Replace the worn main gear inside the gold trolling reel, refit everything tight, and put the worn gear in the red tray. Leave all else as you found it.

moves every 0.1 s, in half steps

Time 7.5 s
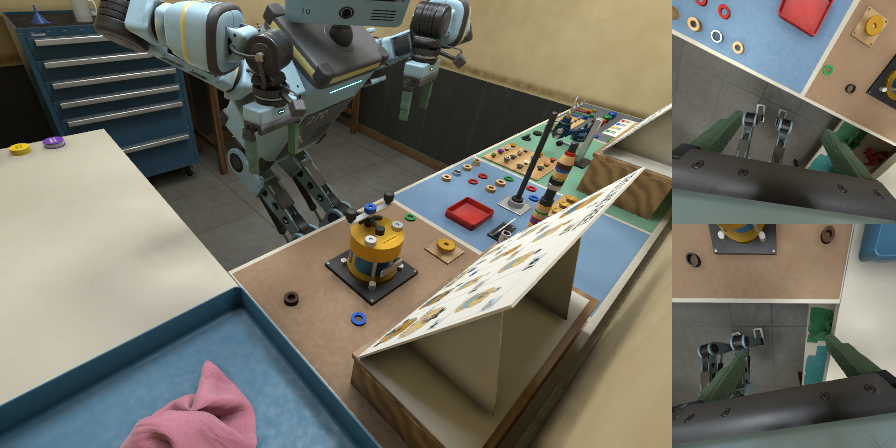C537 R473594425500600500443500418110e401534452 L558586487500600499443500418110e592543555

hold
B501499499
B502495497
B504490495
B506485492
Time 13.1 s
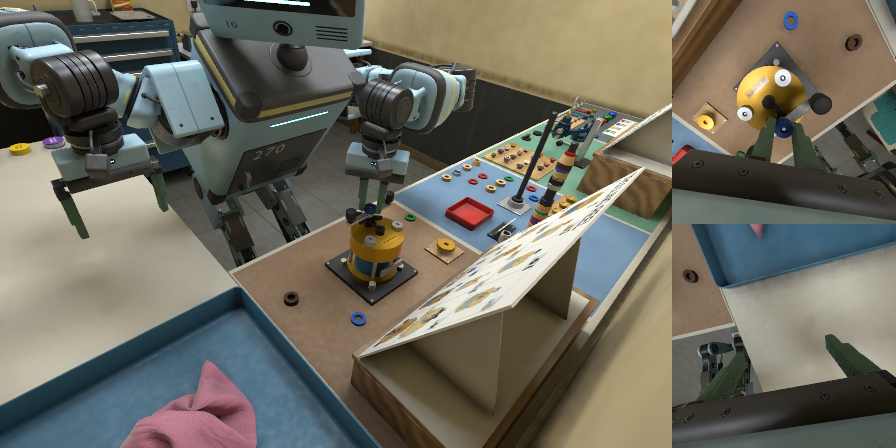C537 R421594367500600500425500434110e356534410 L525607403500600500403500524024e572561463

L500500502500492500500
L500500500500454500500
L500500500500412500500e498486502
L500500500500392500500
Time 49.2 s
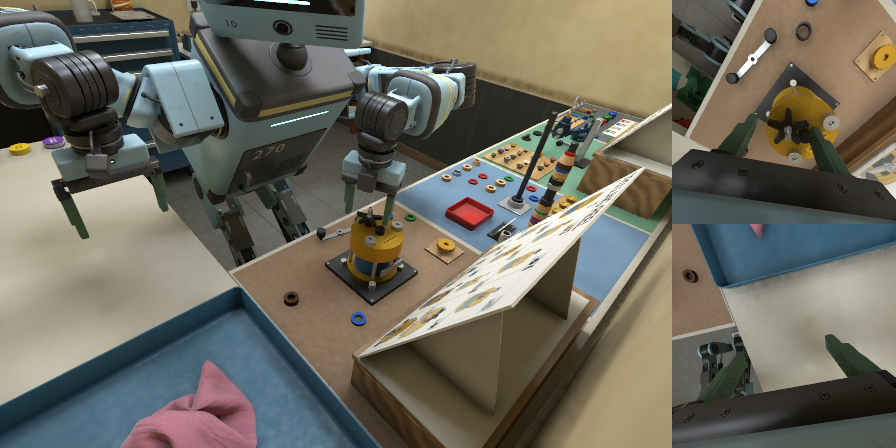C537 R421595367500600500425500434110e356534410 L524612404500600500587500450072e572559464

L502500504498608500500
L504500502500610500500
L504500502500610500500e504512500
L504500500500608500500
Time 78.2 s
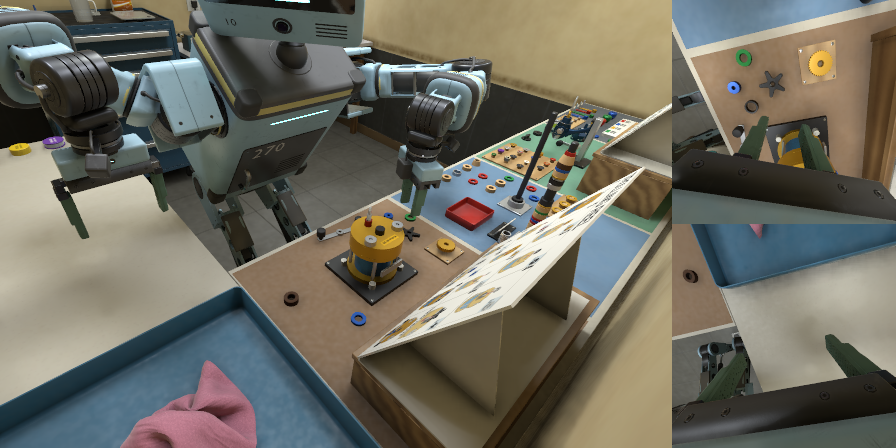C537 R421594367500600500425500434110e356534410 L550617421500600500529500404043e589562487

L485470471500604500500
L486470469500606500496e482492469
L484472469500606500500e480488469
L482472467500604500500
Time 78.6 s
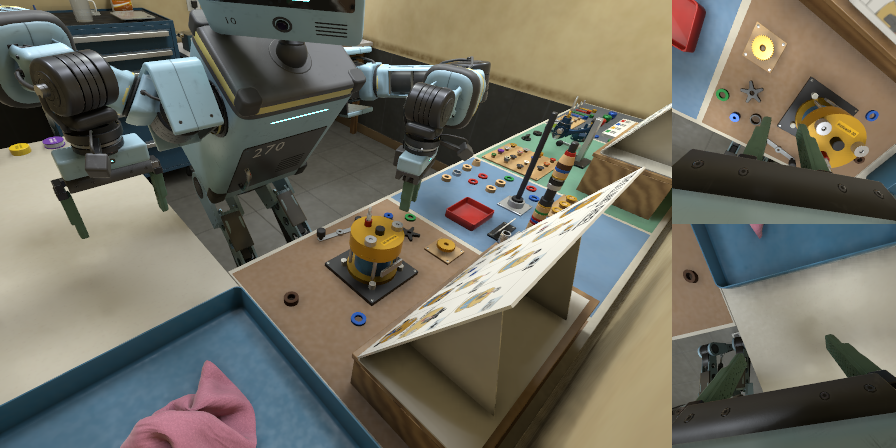C537 R421594367500600500425500434110e356533410 L547610414500600500443500418036e585561480

L480476463500604500500
L480484457500604500500
L478500453500602500500
L478518459500590500500
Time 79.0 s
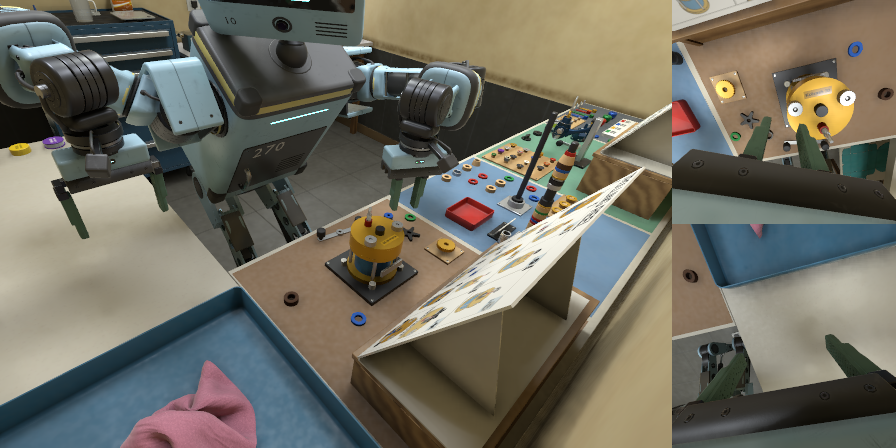C537 R421595367500600500425500434110e356533410 L542606404500600500402500483036e579563471

L487536475500568500500
L495544490498542500500
L500536498498520500500
L500524500
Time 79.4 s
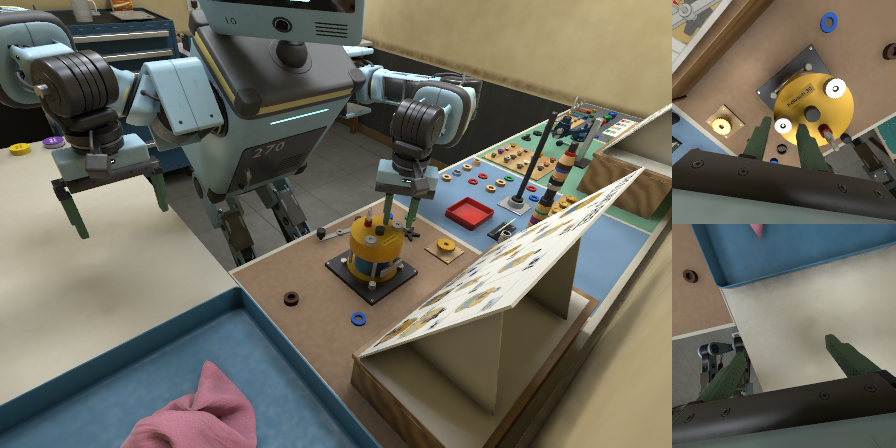C537 R421594367500600500425500434110e356533410 L540614401500600500402500519036e577568468

L500510500
hold
hold
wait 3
L500500500500500500477
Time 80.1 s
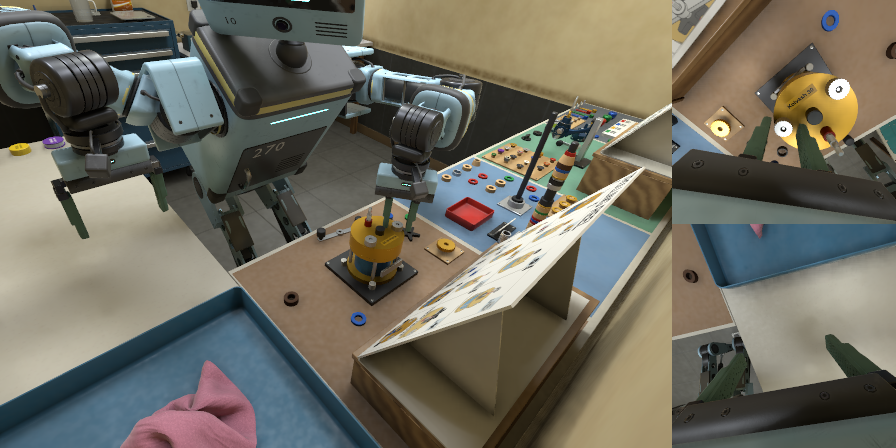C537 R421594367500600500425500434110e356533410 L540616401500600500402500519036e578569468

hold
hold
hold
L498500500500492500500e500490502
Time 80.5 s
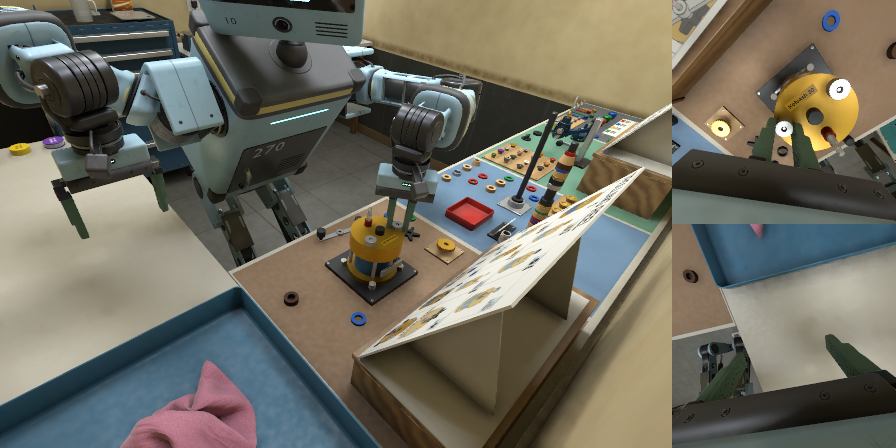C537 R421594367500600500425500434110e356533410 L540616401500600500402500519022e578568468

L498500500500454500500
L500500502502412500500
L500500502500392500500
L500500500500390500500
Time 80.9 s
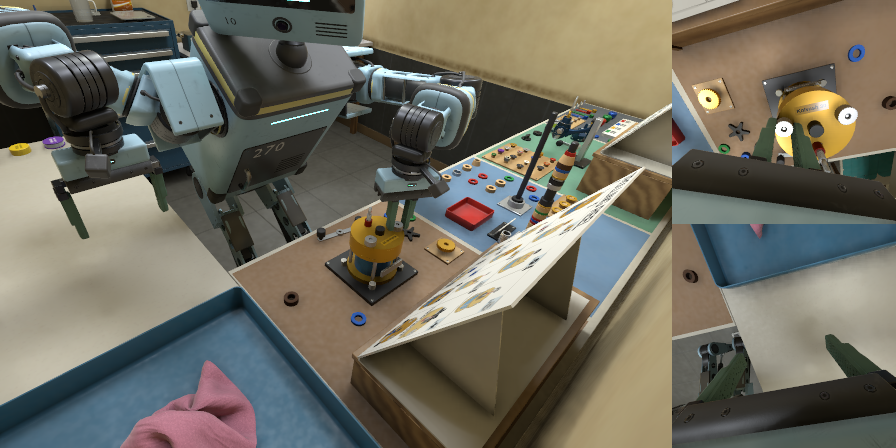C537 R421595367500600500425500434110e356533410 L540616401500600500403500474022e578567468

L500500500500392500500
L500500500500392500500
L500500502500390500500e500486502
L500500502500390500500
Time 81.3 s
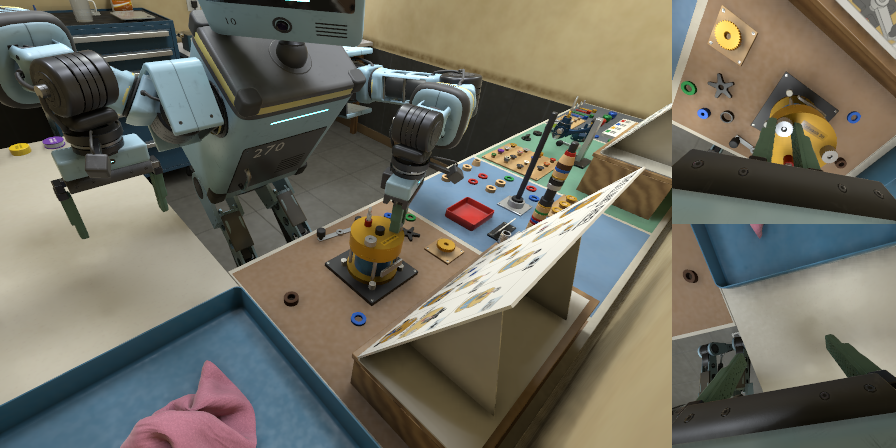C537 R421595367500600500425500434110e356534410 L540616401500600500464500407022e577565468

L500500502500390500500
L500500502500392500500
L500500502500392500500
L500500502500390500500e498484502
